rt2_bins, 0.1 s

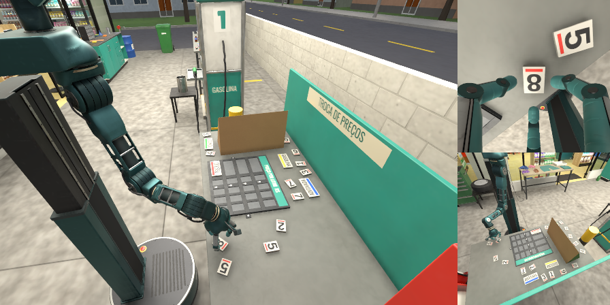R 413 -256 43, 0 0 -100, -99 -16 0, 58, tips 0 -37 152, 32 19 152, -32 19 152. Base. Camera 357 -727 819, 18 78 -60, 97 -24 -2

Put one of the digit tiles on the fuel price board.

0 128 128 126 128 128 128 155 128 128 128 128 128 128 128 128 128 128 128 128
